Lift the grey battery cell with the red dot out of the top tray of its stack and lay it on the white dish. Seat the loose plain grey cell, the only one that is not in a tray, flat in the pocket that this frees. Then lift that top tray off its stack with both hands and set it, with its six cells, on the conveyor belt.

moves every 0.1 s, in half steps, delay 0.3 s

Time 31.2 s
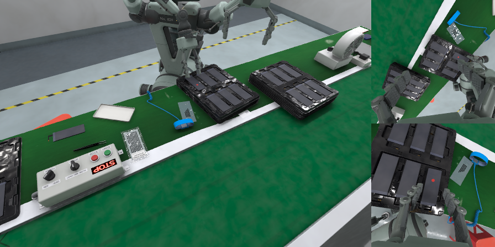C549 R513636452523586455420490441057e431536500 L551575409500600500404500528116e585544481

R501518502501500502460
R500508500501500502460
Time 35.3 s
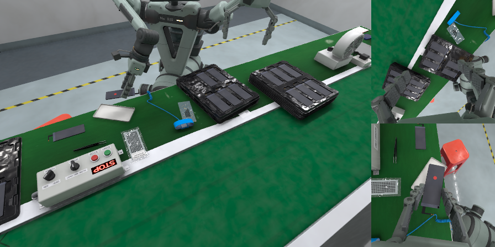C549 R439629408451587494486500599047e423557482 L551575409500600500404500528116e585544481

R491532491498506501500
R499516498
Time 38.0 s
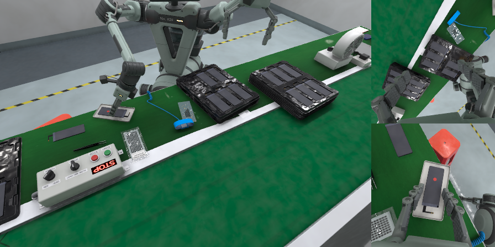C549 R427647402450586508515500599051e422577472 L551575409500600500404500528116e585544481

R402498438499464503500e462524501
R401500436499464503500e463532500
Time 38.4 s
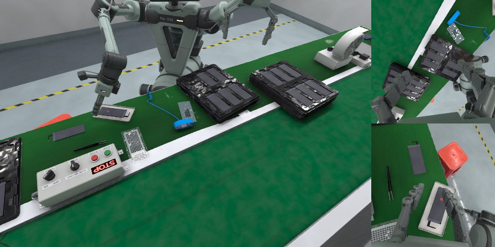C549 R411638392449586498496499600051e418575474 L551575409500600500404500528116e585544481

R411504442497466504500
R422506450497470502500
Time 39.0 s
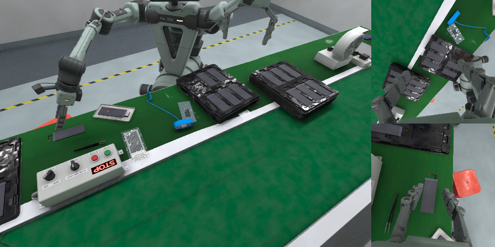C549 R382639374452585480460500592054e412587472 L551575409500600500404500528116e585544481

hold
hold
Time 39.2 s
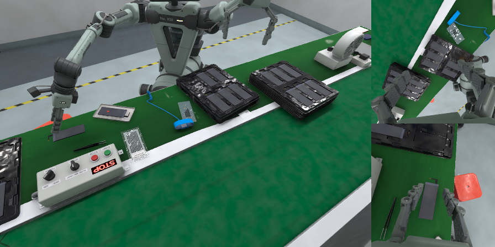C549 R379641372452585478457500590054e413590471 L551575409500600500404500528116e585544481

hold
R502512499499500498500
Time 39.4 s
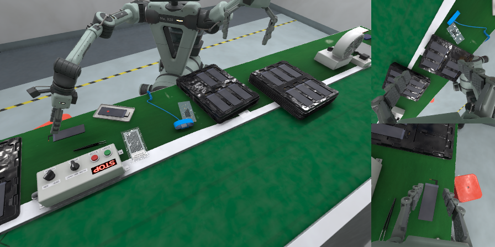C549 R379641372452585477457500590054e413591471 L551575409500600500404500528116e585544481

R502524499
R501540497
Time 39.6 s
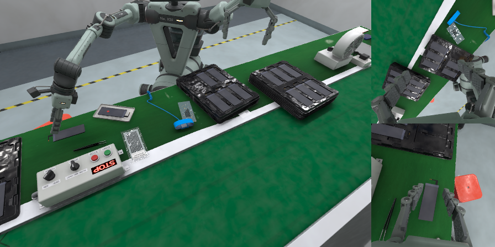C549 R379641372452585477457500590054e413590471 L551575409500600500404500528116e585544481

R501548497
R501542497
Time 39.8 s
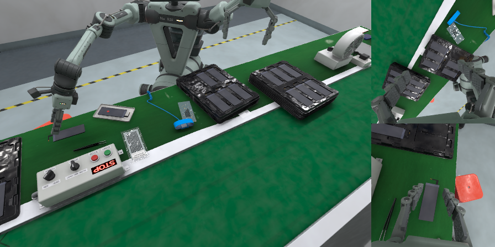C549 R379642372452585477457500590054e412591471 L551575409500600500404500528116e585544481

R500528500
R500518500
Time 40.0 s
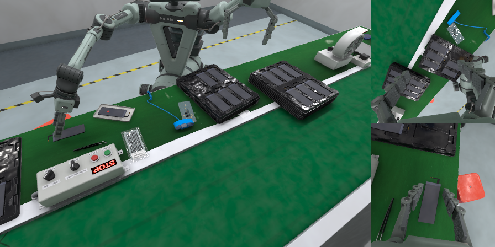C549 R379647371452585477457500590054e412593471 L551575409500600500404500528116e585544481

R500514500
hold
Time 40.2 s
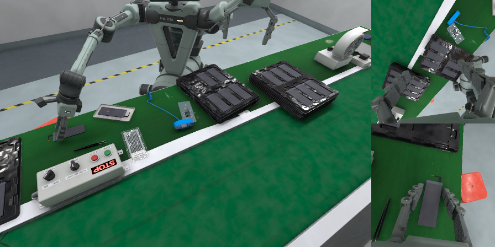C549 R380652371452585477457500590054e412595470 L551575409500600500404500528116e585544481

hold
R501512497501500497490
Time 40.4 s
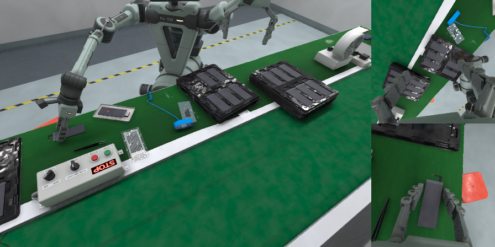C549 R380652371452585477457500590054e412596470 L551574409500600500404500528116e585544481

R501512497501500497490
R500512500500498500490
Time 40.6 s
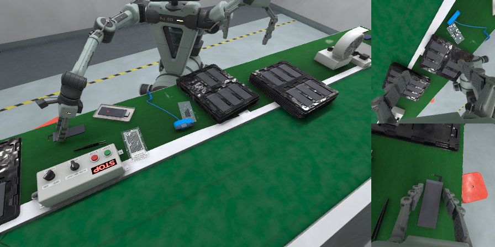C549 R380652371452584477457500590054e412596470 L551574409500600500404500528116e585544481

R500514500500498500500
R501514497501500497460
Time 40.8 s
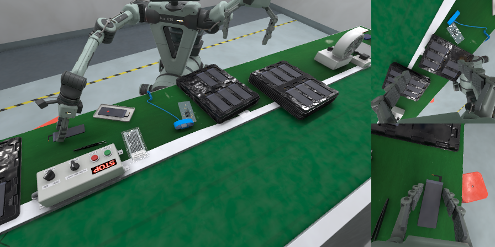C549 R380652371452585477457500590054e413596470 L551574409500600500404500528116e585544481

R501514497501500497490
R501514497499500498490
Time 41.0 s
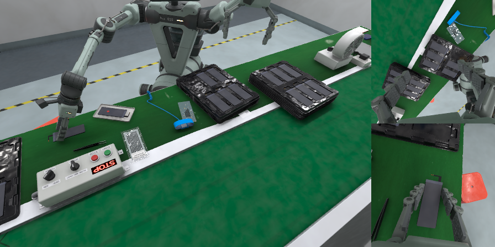C549 R380652371452584477457500590048e412596470 L551574409500600500404500528116e585544481

R501514497499500498490
hold
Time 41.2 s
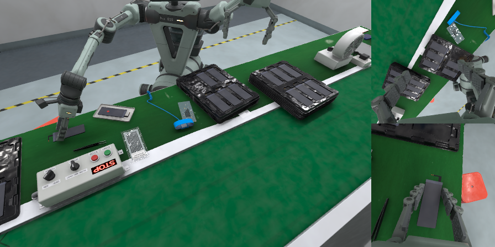C549 R380652371452585477457500590047e412596470 L551574409500600500404500528116e585544481

hold
hold
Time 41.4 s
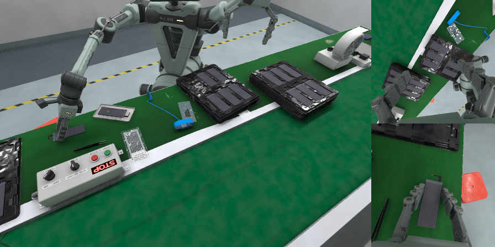C549 R380652371452585477457500590047e412596470 L551574409500600500404500528116e585544481

hold
hold
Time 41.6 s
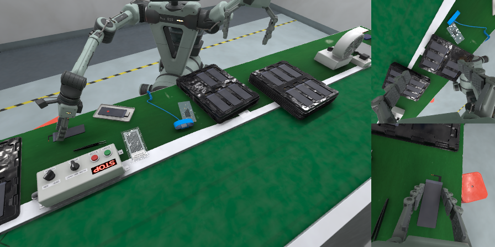C549 R380652371452585477457500590047e412596470 L551574409500600500404500528116e585544481

hold
R505510502503500496500 L500504500500498500500
R512506505503500494500 L501508502500498500496
R522506511505500488500 L503510505498496501500
R530506513507500484500 L505512509498494501492
R534506516508500482500 L509516511498492501500
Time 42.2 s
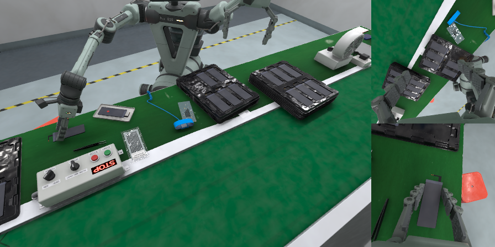C549 R380652371452585477457500590047e413596470 L551575409500600500404500528116e585544481

R533506514507500484500 L508520514496490500487
R530504513507500484500 L510526517494488501500
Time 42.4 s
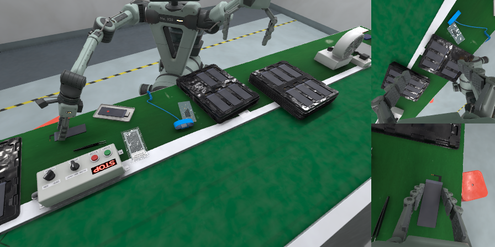C549 R381652372455587478457500590047e412595470 L551576410500600499404500526116e587544482

R524502510505500488500 L513530520494486501492
R512492505503500494500 L515534524496484500500
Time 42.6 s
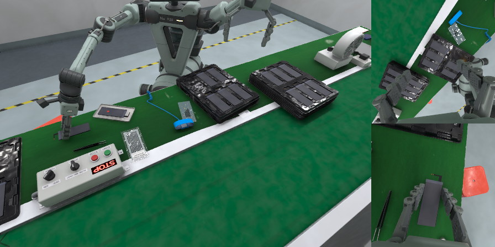C549 R384652374460590481457500590047e412595471 L552578411500600498403500523109e589545483

R506474503 L516534528496482500490
R504446503500502500500 L517536527494482501500
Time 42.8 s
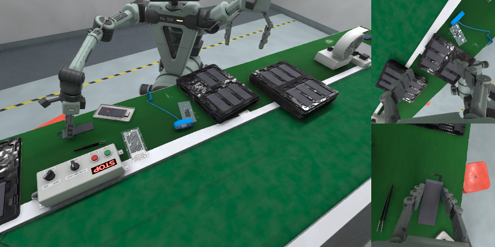C549 R387652375465592483457500590047e412595470 L553580413500600496402500519103e593547486

R510426506500504500500 L517536527494484501491
R531416519500510500500 L516538525494484501500
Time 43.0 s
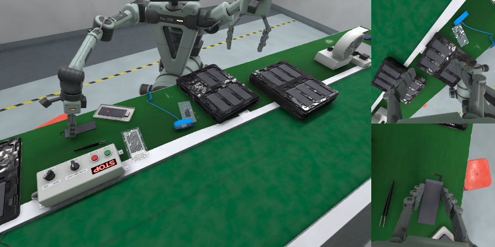C549 R389652376467593484457500590047e412594470 L555584415500600494401501513095e597549489

R555420533500518500500 L515538526494482501491
R575444548500524500500 L516536528494482501500
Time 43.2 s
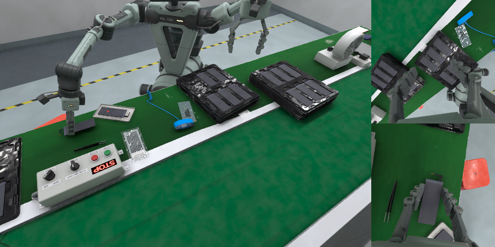C549 R389646376467593485457500590047e413592471 L557588418500600491400501506088e601552492

R588474556502528499500 L517536527495482498491
R595494559502532499500e502456515 L517536527495482498500
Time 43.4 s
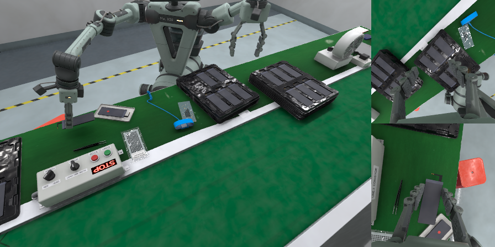C549 R392637378467593486461500592047e413586472 L558592421500599488400500499082e606556495

R596500561502532499500 L517536527495482498491
R598502562502532499500 L517538527495482498500
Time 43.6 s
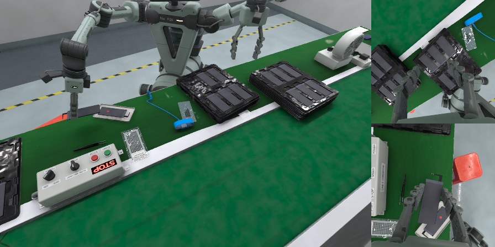C549 R400630383466593488469501595047e411579474 L560596424501599485400499492074e610560498

R598504562501532497500 L515538526495482498491
R598506562502532499500 L516536525495482498500e521548513
